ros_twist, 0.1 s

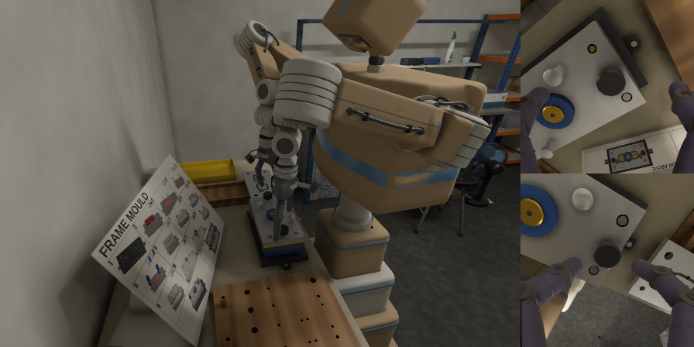R 275 -97 134, 0 0 -100, 43 -90 0, 46, tips 0 -32 146, 0 31 146. L 274 83 128, 0 0 -100, 53 85 0, 116, tips 0 68 147, 0 -65 147. Base. Camera 469 675 605, -19 -86 -47, -98 21 0

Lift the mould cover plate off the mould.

right_twist: {linear: {x: -0.001, y: -0.048, z: 0.024}, angular: {x: 0.00, y: -0.01, z: -0.81}}
right_gripper: {position: 0.046}
right_thumb: {thumb_x: 0.000, thumb_y: 0.000, thumb_z: 0.000}
right_index: {index_x: 0.000, index_y: 0.000, index_z: 0.000}
left_twist: {linear: {x: -0.003, y: -0.111, z: 0.001}, angular: {x: -0.01, y: 0.00, z: -1.36}}
left_gripper: {position: 0.126}
left_thumb: {thumb_x: 0.000, thumb_y: 0.000, thumb_z: 0.000}
left_index: {index_x: 0.000, index_y: 0.000, index_z: 0.000}
cmd_vel: {linear: {x: 0.000, y: 0.000}, angular: {z: 0.00}}
